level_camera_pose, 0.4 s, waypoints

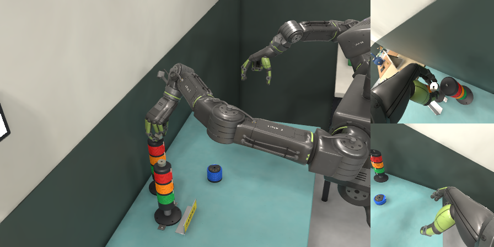R 234 681 1390, -12 98 -17, -85 -1 52, 83, tips 15 -2 124, 24 95 126, 7 96 125, -10 40 66, -22 39 60. L -137 739 1119, 0 100 0, 80 0 61, 19, tips 15 -29 124, 24 -63 126, 6 -62 125, -10 -43 56, -22 -42 51. Base. Camera 1798, -3 53 85, 100 6 0
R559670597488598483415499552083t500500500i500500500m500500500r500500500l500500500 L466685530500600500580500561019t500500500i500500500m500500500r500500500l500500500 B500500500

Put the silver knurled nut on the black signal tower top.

R556670596486597479415499553096t500490499i499507500m500511500 L466685530500600500580500561004t502491498i499506498m500502499r500500501l501501501
